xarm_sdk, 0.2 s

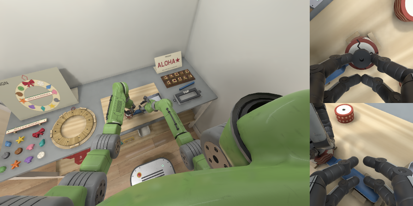R 545 -79 62, 55 47 -69, 65 -76 0, 6, tips 18 -11 147, 18 11 146, -18 11 147, -18 -11 147. L 545 25 63, 0 0 -100, 56 83 0, 24, tips 19 20 147, 18 -20 147, -18 -7 143, -18 7 143. Base. Camera 97 -23 828, 50 -17 -85, -33 -94 0
right.set_servo_cartesian([545.4, -79.2, 61.9, 179.6, -46.6, 41.0])
right.set_gripper_position(41)
right.move_thumb(18.4, -11.4, 146.6)
right.move_index(18.4, 10.7, 146.2)
right.move_middle(-18.4, 10.6, 146.8)
right.move_ring(-18.4, -11.3, 146.7)
left.set_servo_cartesian([545.0, 24.9, 63.2, 180.0, 0.1, 146.0])
left.set_gripper_position(161)
left.move_thumb(18.5, 19.9, 146.7)
left.move_index(18.4, -20.0, 146.8)
left.move_middle(-18.4, -7.0, 143.0)
left.move_ring(-18.4, 6.8, 143.0)
base.move(0.0, 0.0, 0.0)

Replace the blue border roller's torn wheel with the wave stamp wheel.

right.set_servo_cartesian([543.6, -78.1, 57.0, 179.9, -46.4, 40.9])
right.set_gripper_position(42)
right.move_thumb(18.4, -11.2, 146.6)
right.move_index(18.4, 11.0, 146.3)
right.move_middle(-18.4, 11.3, 147.5)
right.move_ring(-18.4, -12.2, 147.6)
left.set_servo_cartesian([548.0, 33.3, 63.5, 180.0, 0.0, 175.5])
left.set_gripper_position(57)
left.move_thumb(18.6, 9.5, 143.4)
left.move_index(18.4, -6.0, 142.8)
left.move_middle(-18.4, -5.4, 142.5)
left.move_ring(-18.4, 6.8, 142.0)
